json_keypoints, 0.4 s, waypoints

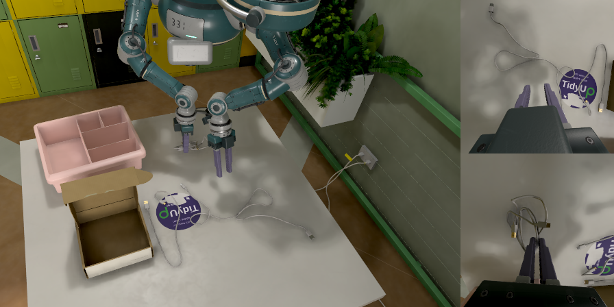R 237 63 808, 1 0 -100, 81 58 1, 7. L 328 247 874, 23 26 -94, 87 -48 8, 29. Camera 1058 471 1762, -66 -19 -72, -38 92 10
{"right": {"points": [236.3, 62.4, 927.7, 226.1, 54.8, 807.7, 248.0, 70.5, 807.8]}, "left": {"points": [300.1, 215.5, 986.2, 349.1, 235.1, 875.7, 306.2, 258.7, 871.7]}}

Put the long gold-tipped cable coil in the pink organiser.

{"right": {"points": [272.6, 9.6, 1072.1, 267.0, 9.0, 951.5, 293.8, 16.1, 953.4]}, "left": {"points": [300.2, 215.4, 986.3, 349.2, 235.1, 875.7, 306.3, 258.7, 871.8]}}
